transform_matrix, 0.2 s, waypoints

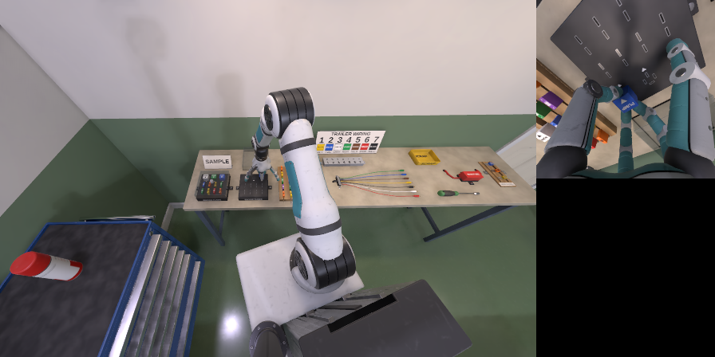R 596 -5 909, 0 0 -100, 95 -31 0, 23, tips 0 -20 145, 89 -29 145, 10 16 145, -11 16 145, -89 -29 145. Base. Camera 9 163 1724, 55 -19 -81, -33 -94 0
matrix: 0.307 0.952 0.001 0.596 0.952 -0.307 0.003 -0.005 0.003 0.000 -1.000 0.909; gripper: 0.023; thumb: 0.000 -0.020 0.145; index: 0.089 -0.029 0.145; middle: 0.010 0.016 0.145; ring: -0.011 0.016 0.145; little: -0.089 -0.029 0.145
base: 0.000 0.000 0.000

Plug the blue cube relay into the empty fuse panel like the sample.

matrix: 0.307 0.952 -0.001 0.595 0.952 -0.307 0.002 -0.005 0.002 -0.002 -1.000 0.895; gripper: 0.008; thumb: 0.000 0.014 0.120; index: 0.089 -0.029 0.146; middle: -0.006 -0.009 0.125; ring: 0.006 -0.009 0.124; little: -0.089 -0.029 0.146
